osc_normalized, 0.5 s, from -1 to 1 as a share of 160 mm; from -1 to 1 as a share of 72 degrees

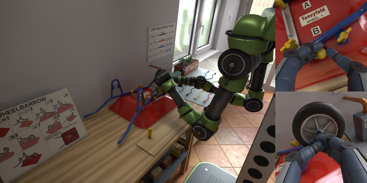R 577 -91 177, 98 -3 -21, -10 -94 -33, 0, tips 0 3 141, 12 0 144, -12 1 144. L 536 108 125, 58 -7 -81, -43 -88 -22, 11, tips 0 18 145, 12 -5 146, -12 -16 147. Base. Camera -59 967 730, 58 -66 -48, -75 -66 1

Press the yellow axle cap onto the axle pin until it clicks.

[0.000, -0.001, 0.003, 0.000, 0.000, 0.000, 1.00, 0.000, -0.131, 0.078, 0.000, 0.110, 0.059, 0.000, 0.109, 0.059, 0.005, 0.006, -0.030, 0.006, -0.005, 0.000, 1.00, 0.000, 0.000, 0.000, 0.000, 0.000, 0.000, 0.000, 0.000, 0.000, 0.000, 0.000, 0.000]
